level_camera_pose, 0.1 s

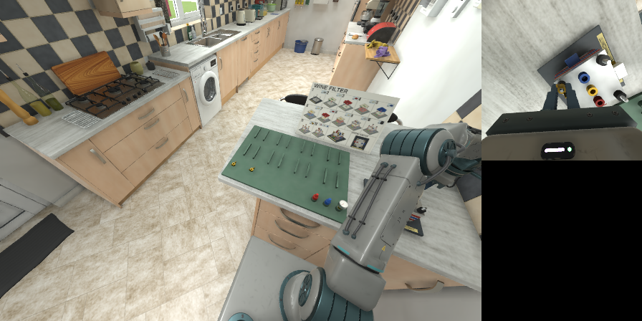R 717 558 333, 0 100 0, -82 -1 -57, 15. Base. Camera 669, 0 76 65, 100 0 0
R679640333500600500418499443015 B500500500

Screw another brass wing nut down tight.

R679640333500600500418499443030
